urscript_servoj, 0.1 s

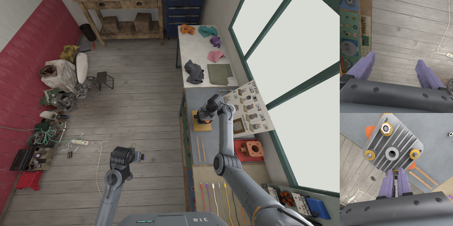R joints 23 1 15 71 -55 -96 -99, 535 -273 225, 0 0 -100, -64 -77 0, 12. L joints -29 7 -11 135 1 -105 12, 250 200 288, 0 0 -100, 0 100 0, 94. Torso joints 778. Base. Head -2 66. Camera 219 -2 1008, 40 -1 -92, -3 -100 0
servoj([0.4029, 0.0135, 0.2548, 1.2342, -0.9674, -1.6750, -1.7211]) # right
rq_move(222) # right
servoj([-0.5062, 0.1203, -0.1990, 2.3596, 0.0259, -1.8406, 0.2071]) # left
rq_move(0) # left
set_torso([0.778])
set_base([0.000, 0.000, 0.0000])
set_head([-0.0266, 1.1565])

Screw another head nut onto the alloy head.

servoj([0.3663, 0.0051, 0.2225, 1.2890, -0.7493, -1.6774, -1.4294]) # right
rq_move(255) # right
